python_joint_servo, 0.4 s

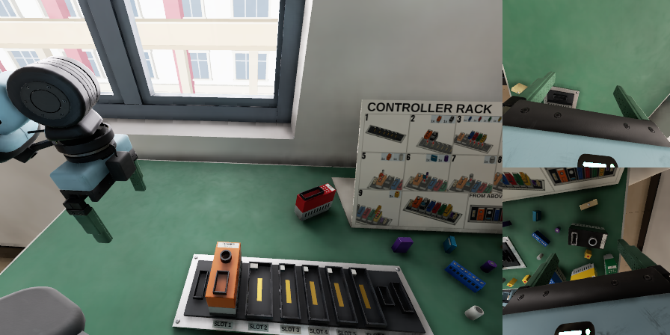R joints 134 40 -92 56 -86 100 -11, 645 -388 148, -1 0 -100, 47 -88 0, 110. L joints -19 99 70 131 106 -98 -18, 366 359 143, 1 -1 -100, 93 36 0, 110. Torso joints 320. Base. Camera 220 36 435, 73 34 -60, 42 -91 0
right.servo_j([2.338, 0.700, -1.600, 0.983, -1.501, 1.741, -0.201])
right.gripper.move(0.110)
left.servo_j([-0.340, 1.735, 1.220, 2.287, 1.845, -1.718, -0.322])
left.gripper.move(0.110)
torso.move(0.320)
base.move(0.000, 0.000, 0.000)

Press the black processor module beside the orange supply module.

right.servo_j([2.312, 0.641, -1.603, 0.860, -1.512, 1.719, 0.091])
